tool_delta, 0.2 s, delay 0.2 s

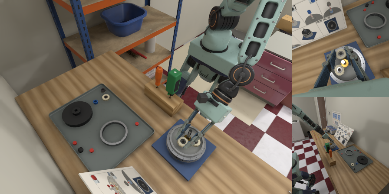R 150 579 292, -52 77 -38, -59 0 80, 34. Base. Camera 697, 2 77 64, 100 -2 0

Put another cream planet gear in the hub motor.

R494501506500500500467
